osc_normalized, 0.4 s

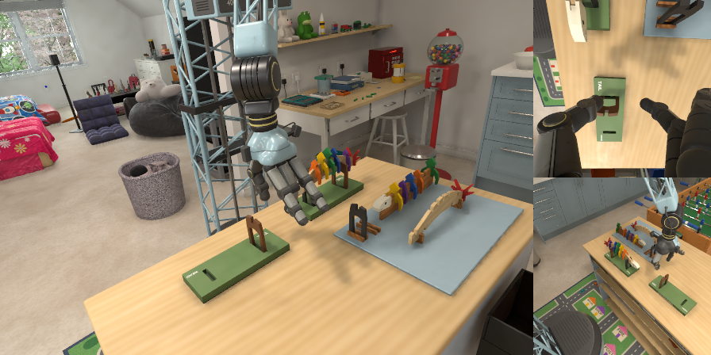R 679 -364 152, 3 4 -100, 100 -3 3, 63, tips 0 -44 176, 30 121 160, 0 42 178, -30 120 161. Camera 1201 -792 542, -71 55 -44, 65 75 -10

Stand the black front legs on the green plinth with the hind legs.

[0.338, 0.481, -0.003, -0.030, -0.006, 0.009, 0.21, 0.000, 0.008, -0.001, 0.000, -0.011, 0.008, 0.000, 0.007, 0.003, 0.000, 0.001, 0.005]
